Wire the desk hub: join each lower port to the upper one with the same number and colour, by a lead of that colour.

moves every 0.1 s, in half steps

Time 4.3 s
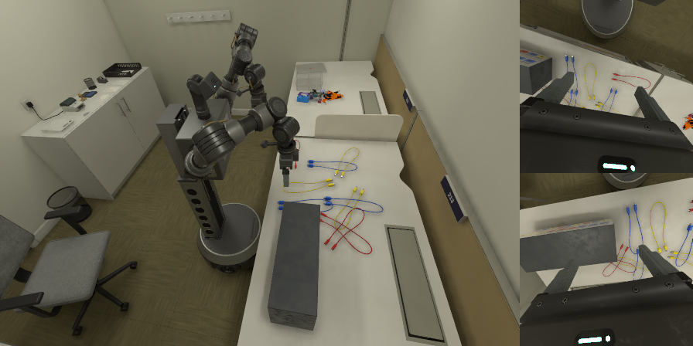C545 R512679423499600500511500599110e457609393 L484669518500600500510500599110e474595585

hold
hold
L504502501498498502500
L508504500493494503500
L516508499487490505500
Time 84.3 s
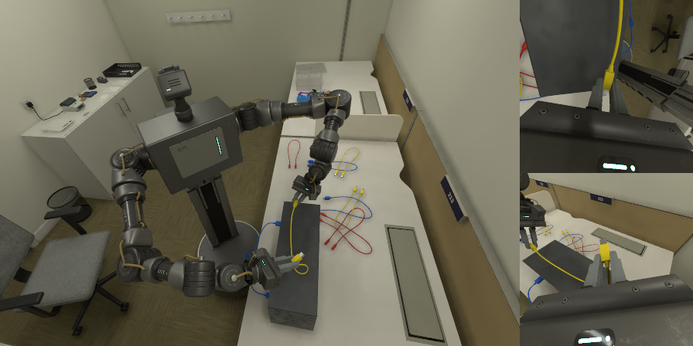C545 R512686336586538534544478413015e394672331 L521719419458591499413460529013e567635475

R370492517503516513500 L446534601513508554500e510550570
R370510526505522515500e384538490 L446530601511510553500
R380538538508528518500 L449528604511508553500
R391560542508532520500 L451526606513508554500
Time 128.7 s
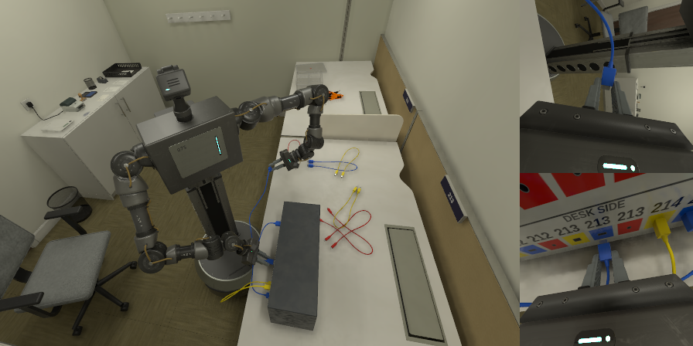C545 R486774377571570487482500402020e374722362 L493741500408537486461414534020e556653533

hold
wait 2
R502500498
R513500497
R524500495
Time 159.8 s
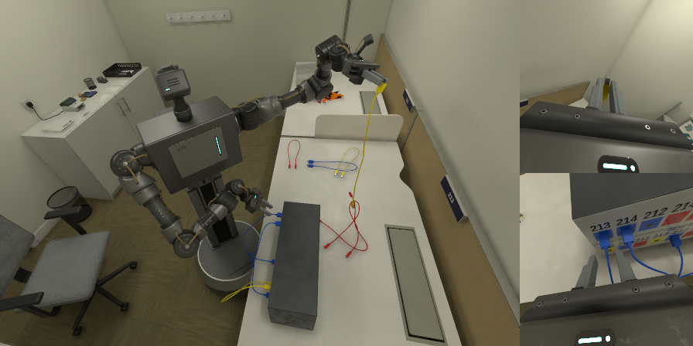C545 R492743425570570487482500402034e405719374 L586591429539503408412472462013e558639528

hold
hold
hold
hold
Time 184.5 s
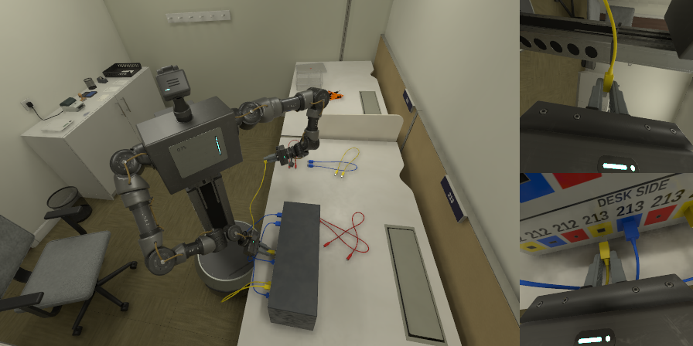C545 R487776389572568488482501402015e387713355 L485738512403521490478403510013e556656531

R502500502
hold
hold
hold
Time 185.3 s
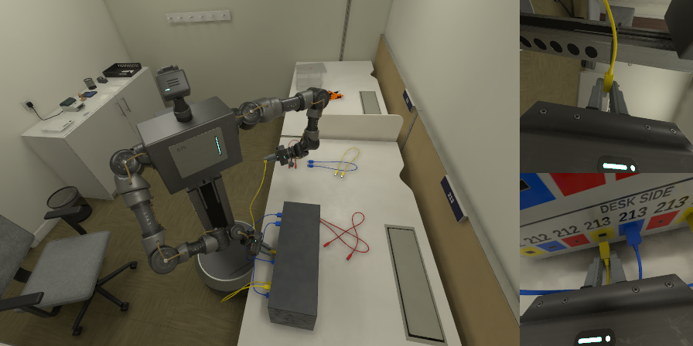C545 R490776389571569487482500402015e389713356 L485738512403521490478403510013e556656531

R528500494
R532498493 L500500500
R532498494
hold
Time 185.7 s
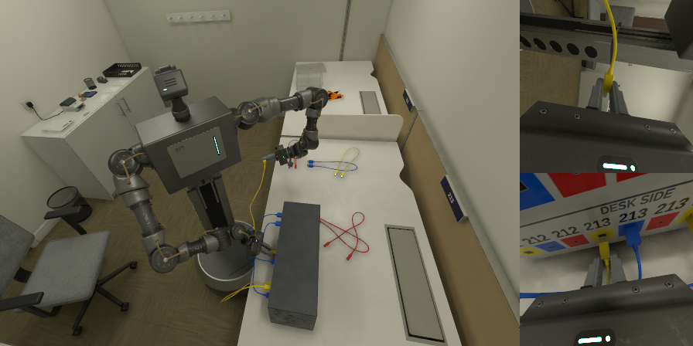C545 R490776388569571486482499402015e391713356 L484737512403521490478403510013e556656531

hold
hold
hold
R529500496 L506502499
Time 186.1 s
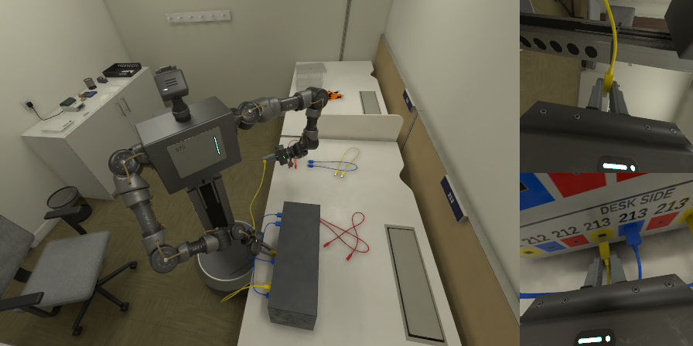C545 R490776388569571486482499402015e391713356 L484737512403521490478403510013e556656531

hold
hold
hold
hold
R493492503
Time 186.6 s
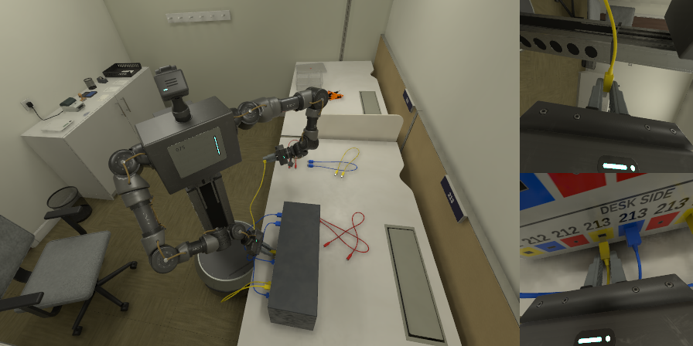C545 R490776388570570486482499402015e391713356 L484737512403521490478403510013e556656531

R484484507501500494500
R482486506
hold
L496498499
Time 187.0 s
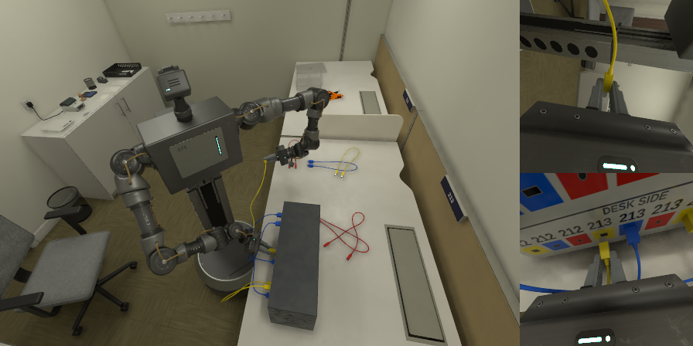C545 R488773389571569487482500402015e388713354 L485738512403521490478403510013e556656531

R496500499
R498502500502500500500
R500502500
R500500500
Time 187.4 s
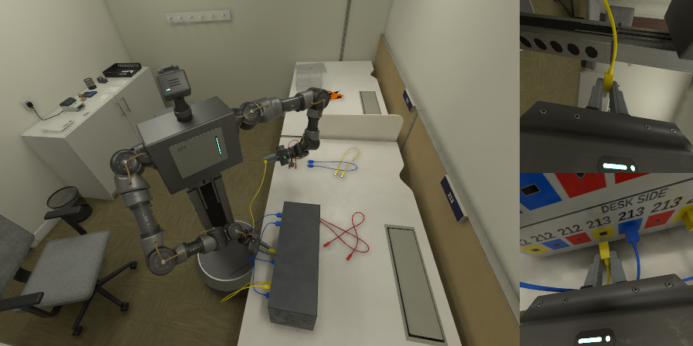C545 R488774389571569487481501402015e387713354 L485738512403521490478403510013e556656531

R500498500
hold
R509498498
R517498495498500502500
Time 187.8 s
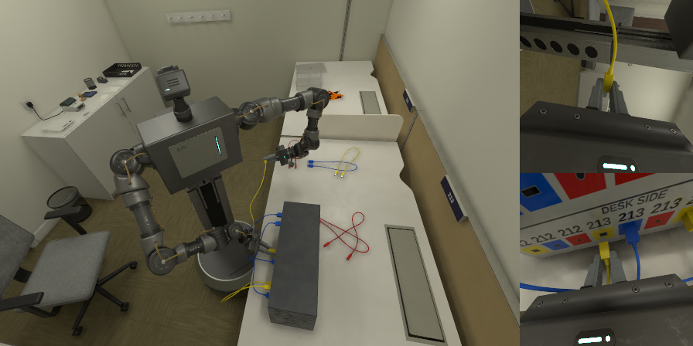C545 R489773389571569487481501402015e388713354 L485738512403521490478403510013e556656531

R524498493
R526500493
R528498494
R534498493
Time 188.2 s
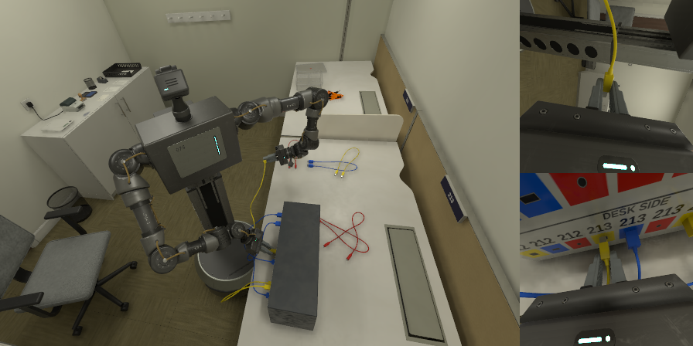C545 R490773389570570486482499402015e390712355 L484737512403521490478403510013e556656531

hold
R530500492
R530500494 L508502500
hold
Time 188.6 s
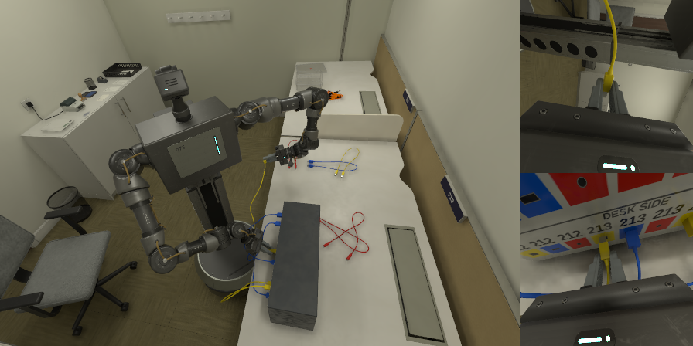C545 R490773389570570486482499402015e390712355 L484737512403521490478403510013e556656531

R532498494
hold
R530498494
hold
hold
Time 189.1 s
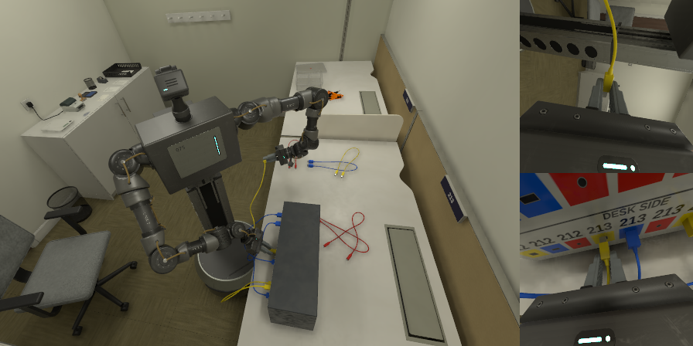C545 R490773389569571486482499402015e391712355 L484737512403521490478403510013e556656531

hold
R494506501
R483508503502500492500
R481510504
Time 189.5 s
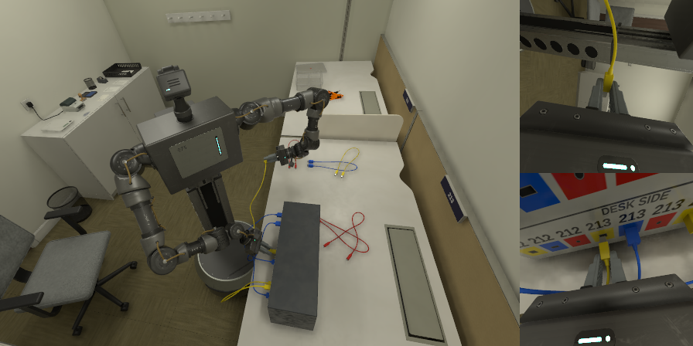C545 R489774389571569487482500402015e389713355 L485738512403521490478403510013e556656531

hold
R492500500 L496498499
hold
hold
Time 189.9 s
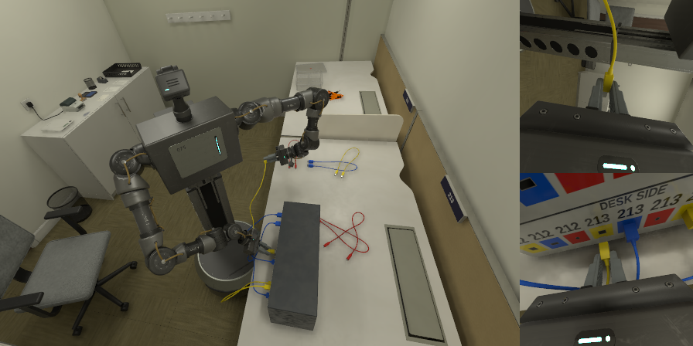C545 R488775389572568487482500402015e387713354 L485738512403521490478403510013e556656531

hold
hold
R502498498 L498500502
R511498496502500502500
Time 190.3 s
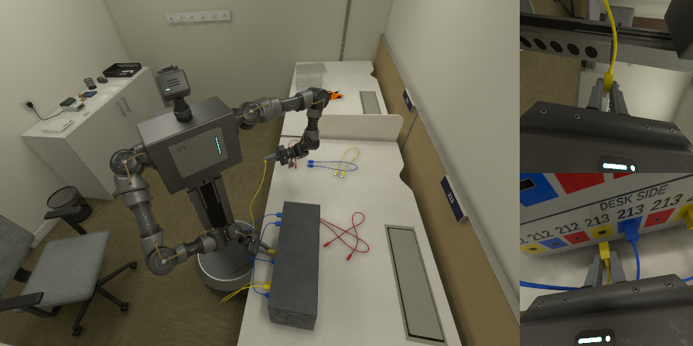C545 R488775389572568487482500402015e387713355 L485738512403521490478403510013e556656531

R521500496501500504500
R528500496
R528500496500500502500
R528498496
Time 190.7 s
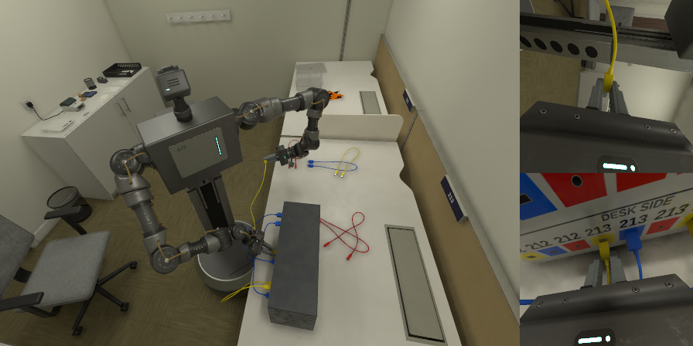C545 R492775388570570487481500402015e391712356 L485738512403521490478403510013e556656531

R528498496
R528498496
hold
hold
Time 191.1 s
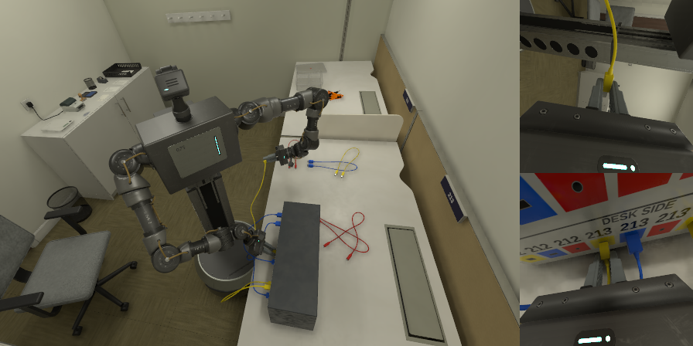C545 R493775388569571487481500402015e392712356 L485738512403521490478403510013e556656531

R523500497
R524500495
R526500495
hold
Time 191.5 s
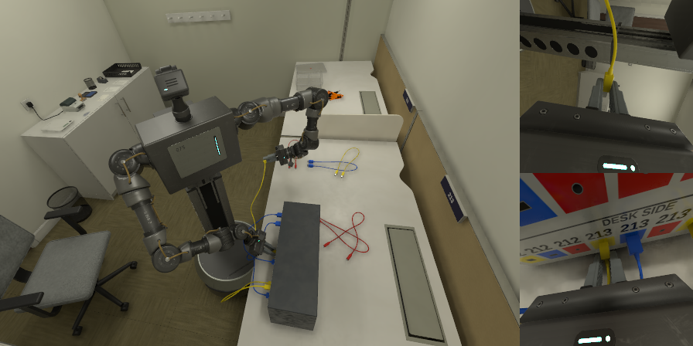C545 R493775388569571487481500402015e393712356 L484737512403521490478403510013e556656531

hold
R526500495
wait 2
R502502500498500498519
R502500500499500496500
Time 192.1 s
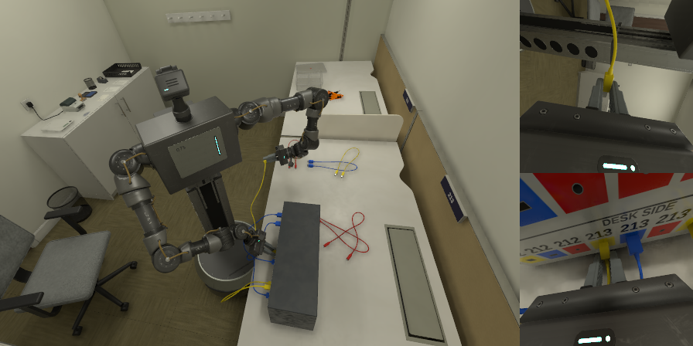C545 R493775388569571487481500402015e393712356 L485738512403521490478403510013e556656531

hold
hold
R494498499 L496498499
hold
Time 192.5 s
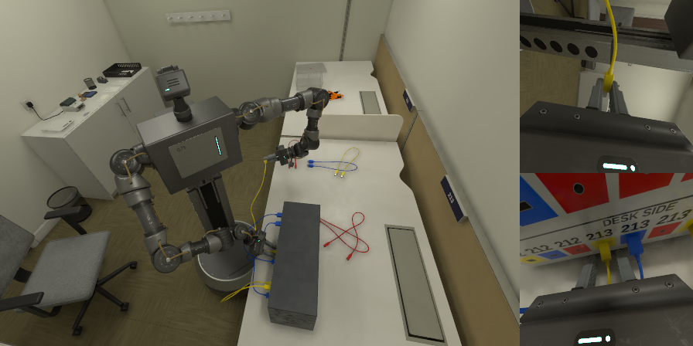C545 R494775388570570487481500402034e392712356 L485738512403521490478403510013e556656531

R498500500
hold
hold
hold
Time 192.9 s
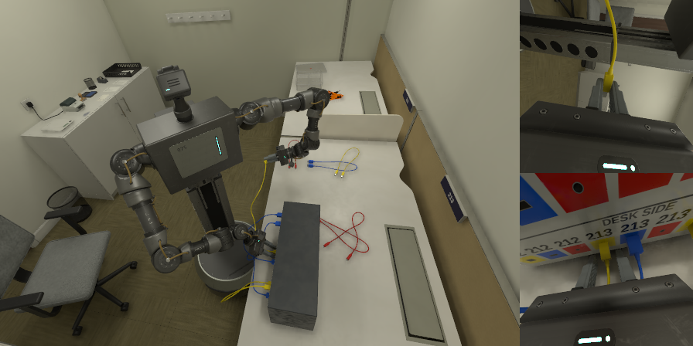C545 R494775388570570487481500402034e392712356 L485738512403521490478403510013e556656531

R500500500
hold
R491490502500500500495 L500496492
R474472507 L501486478500502502500
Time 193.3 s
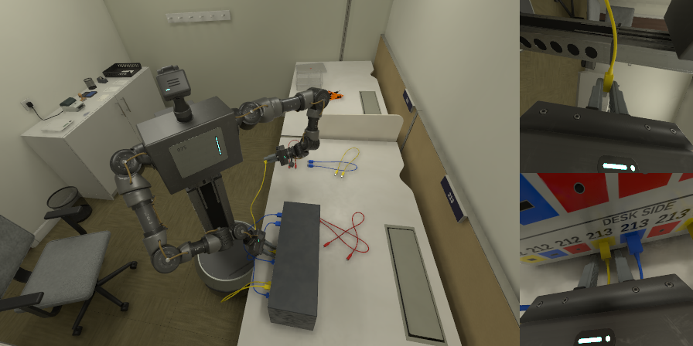C545 R493774388570570487481500402029e392712356 L485737511403521490479403510013e556656531

R455444509 L499476455501506504500
R441418510 L499466436500510508500
R439400509 L500460422500514510500
R443392510 L501456416500514510500
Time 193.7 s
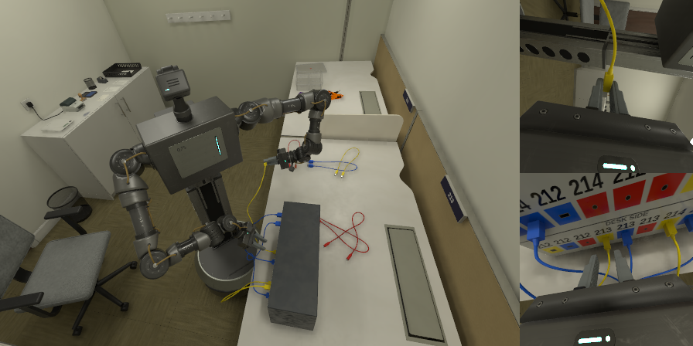C545 R483760390571570487481500402029e384709350 L485732501401517496483402511013e558657528

R457394509500494498500e485476474 L502456415500516510500
R480406506501476496500e493460464 L501454410501518513500
R503418503500456492500e496438450 L500452406501520515500
R522424503498442489500 L498454402501520513500
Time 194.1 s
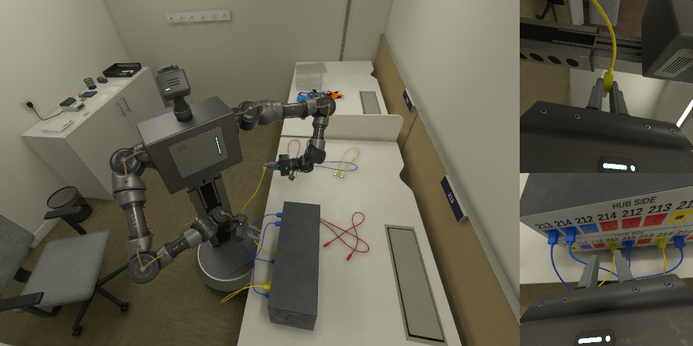C545 R478742391574568497495501400029e382702343 L486723484401509508492401511013e562661517

R526416503496434489500 L496456401502520511500
R521406507494432491500 L492456402504520511500
R508394510493432492500 L492458402504520509500
R493390515493434494500 L490462402505520507500e509516389
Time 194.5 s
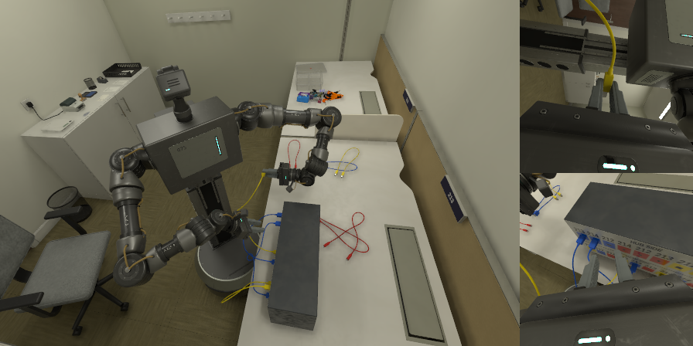C545 R482722393572563530542496409029e383685333 L484714462403501523501400509013e565667499

R480386516495436497500 L487466399505518505500
R469386520496438501500 L483468398507516504500
R458386524495438505500 L479470397508514502500
R451390528496438511500 L476474399508512500500
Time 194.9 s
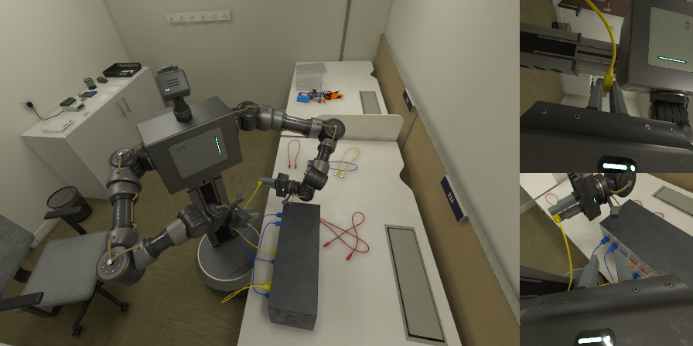C545 R476701396554565554574493433029e386664327 L481708443406498534503400504013e565669477

R450406532499442514500 L474478400509510498500
R465448540501452516500 L474484409509506498500
R484490546501466515500 L478486420507504497500
R503520546502480509500 L482490439505502497500
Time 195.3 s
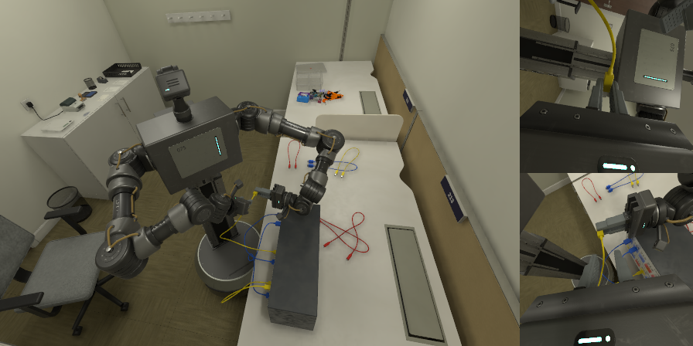C545 R470692404530569566590501457029e393650328 L477704426408498539502400499013e561672459

R512528539 L487494456
R510522522 L492498480
L495498493500500500500
R500500502
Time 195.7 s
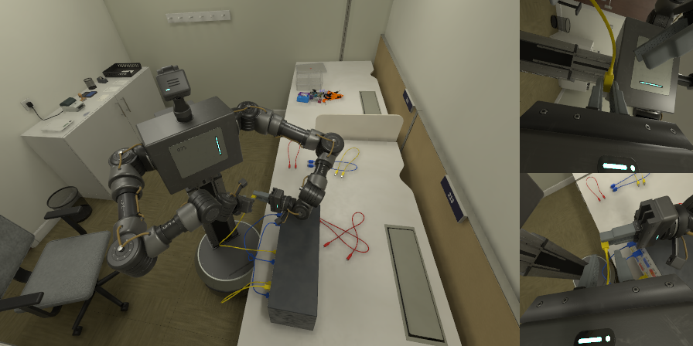C545 R472695408529568567591502459029e398653330 L475704422408498539501400498013e559672454

hold
hold
R500500500
hold
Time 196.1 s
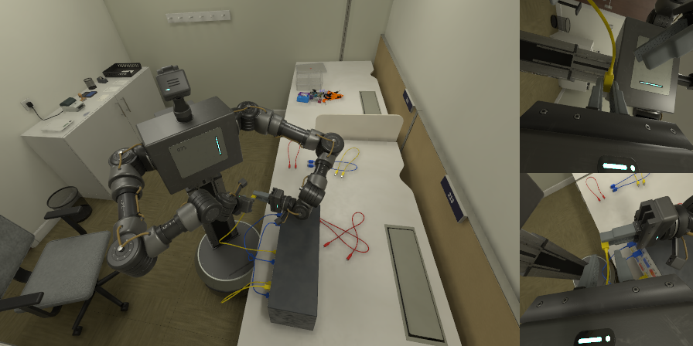C545 R472695408529568567591502459029e398653330 L475704422408498539501400498013e559672454

R500508508
R506522522498500500500
R509534533e528512512
R513540537498498502500e533520517
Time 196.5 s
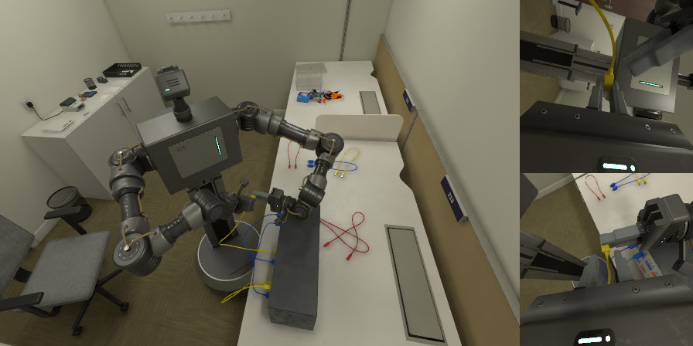C545 R473700412529569567591502459029e401655331 L475704422408498539501400498013e559672454

R513538537e529522516
R511532533
R508522522
R504510509
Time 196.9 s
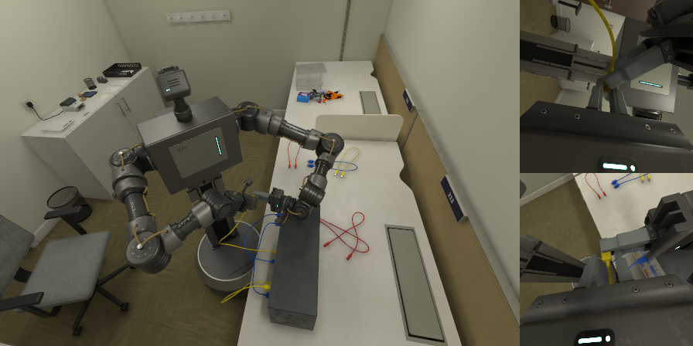C545 R475706418528569567592502460029e406659334 L475704422408498539501400498013e559672454

hold
hold
hold
hold
R498500500 L500500500
hold
hold
hold
R500500500500500500471
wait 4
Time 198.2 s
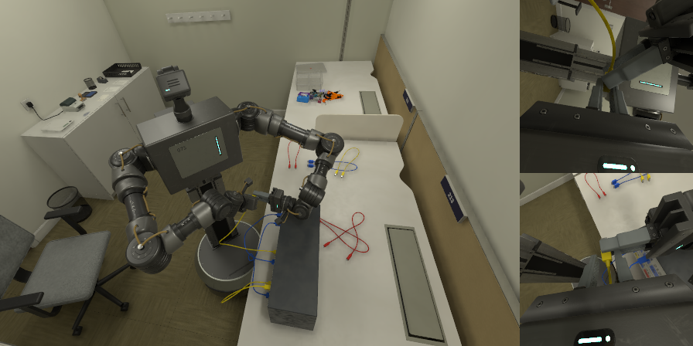C545 R475706417528569566591502460029e406659334 L475704422408498539501400498013e559672454

hold
hold
R498500502500500500500
hold
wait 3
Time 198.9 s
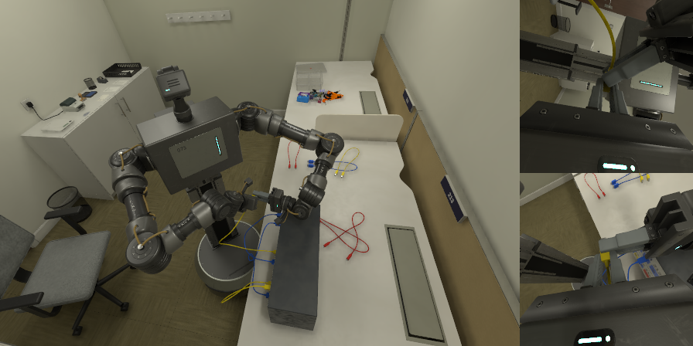C545 R475706417528569566591502459015e406659334 L475704422408498539501400498013e559672454

L502500500500500500514
hold
hold
hold
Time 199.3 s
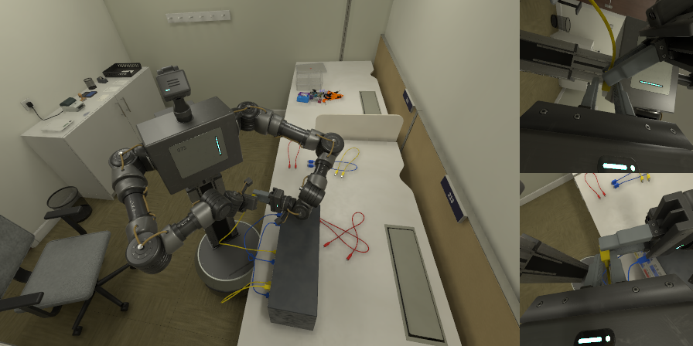C545 R475706418528569566591502459015e406659334 L475704422408498539501400498027e559672454

L511500494
L532500484
L549504482501490494500
L550510486503474486500
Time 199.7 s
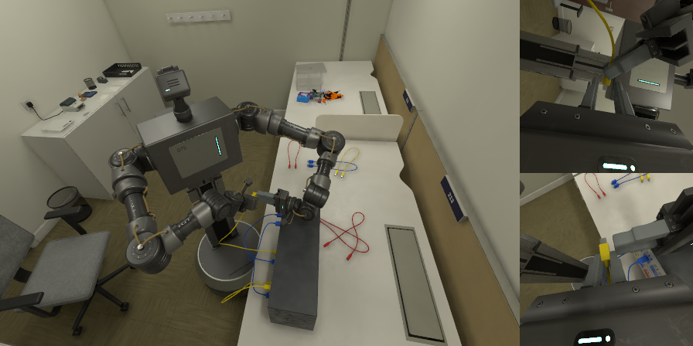C545 R475706417528569566591502459015e406659334 L482704419407500536499400498027e560668452

R499502494500502500500 L545522508506458481500
R501508486498506502500 L542532533509446477500
R502514472498510502500 L541540556517442477500
R501520455497516503500 L541542568523442478500
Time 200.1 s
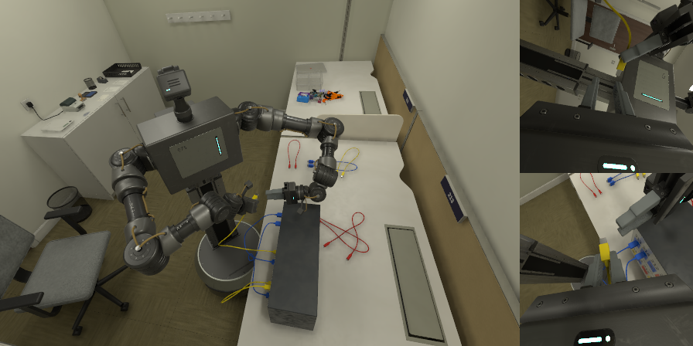C545 R475708414531570564589502455015e404660333 L490711426401513503487402487027e565671481

R500526443497522503500 L540542574530446484500
R498530430495526505500 L539540576533448487500
R499530426495530505500 L540540580539450492500
R499528426495532505500 L541538584540452494500
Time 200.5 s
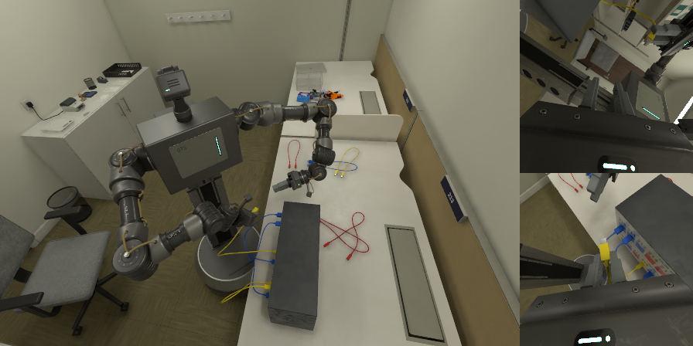C545 R475713401539573556580504440015e397662330 L498719440407524474488409460027e563664513

R495528425495534505500 L541538586544454497500
R494528423495536503500 L539534588545456499500
R490528422495536503500 L535534585549458502500
R488528422498536502500 L535534587550460505500
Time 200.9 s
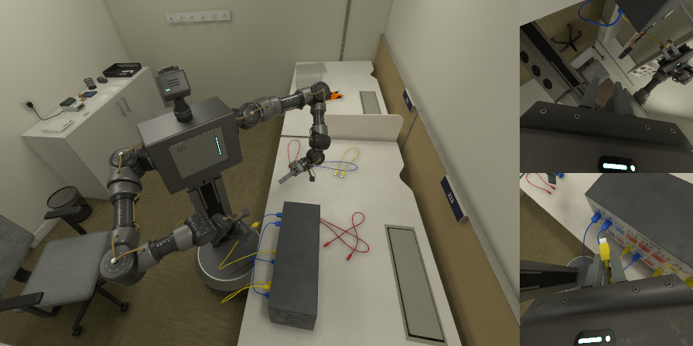C545 R474718388548575545566503425015e387664327 L504725455416534458501423436027e557651531

R488524424498536502500 L533532585552460507500
R486524423498536500500 L535530587552460507500
R486522423498536500500 L533528587554462505500e469450538
R482522423498534498500 L531528586554464505500e470456537
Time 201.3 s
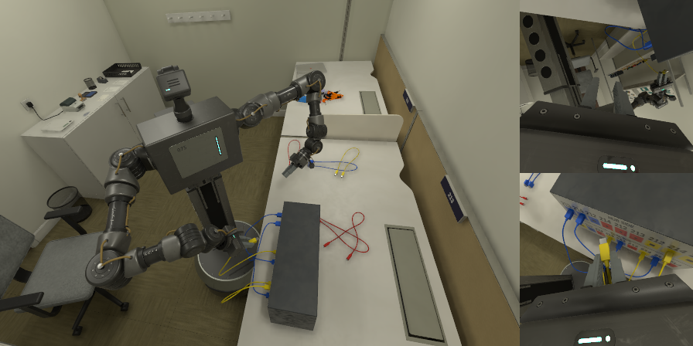C545 R471723371557576530544503410015e376667326 L512731474428548451526453416027e551640540

R482522421498534498500 L530528582554462505500
R480522420498534498500 L527528583556462504500
R480522420498534498500 L527526583557462502500
R480522422499534496500 L527526583557462502500
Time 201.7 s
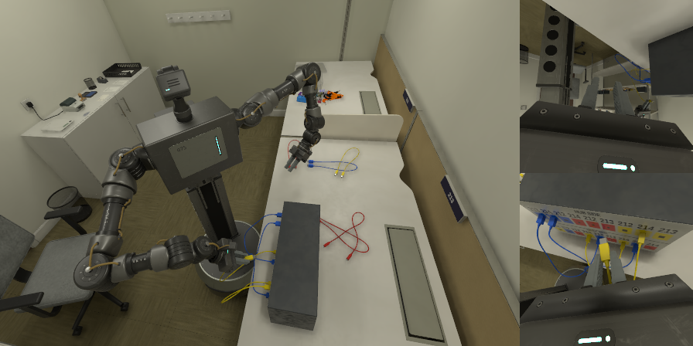C545 R467728356564575516523501403015e366671326 L517736490439564454550487414027e546631545

R480524422499534496500 L527524583555462499500
R480524422499532494500 L525524583556462498500
R482526423499532494500 L525524583557462494500
R484528421499534494500e461518508 L524524581557462490500
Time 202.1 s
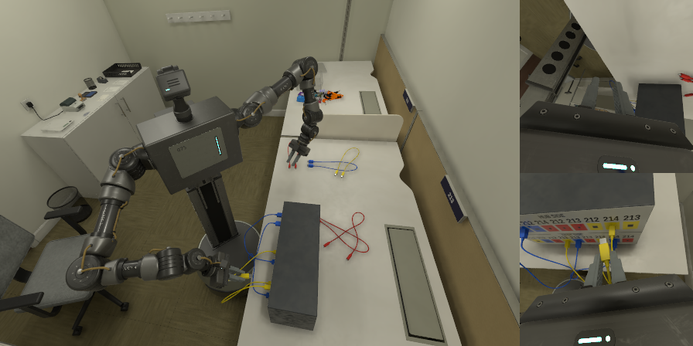C545 R464733341569573501501501400015e356675327 L522741506450580467570515430027e542625547

R492530431499534494500 L524524581554462485500
R502532441500532492500 L524526581553460481500
R516534463499524494500 L526526579552460474500
R527534479 L525528577549462470500
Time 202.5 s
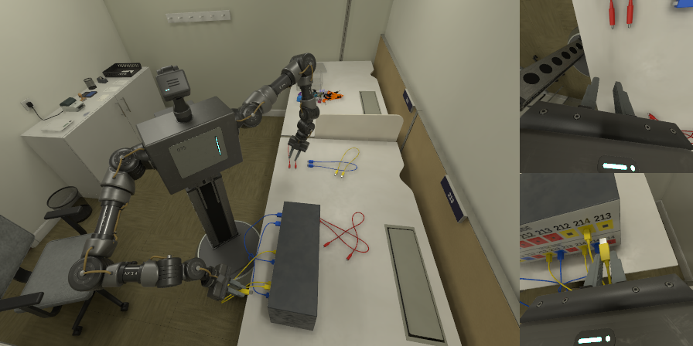C545 R465739331571570488483501402015e353680329 L527746521469594487588524459027e540621548

R535534489 L523532572546464465500
R536538493 L522538568542464458500e503518505
R536536495 L521548556533470458500
R534536495 L514560538524480464500
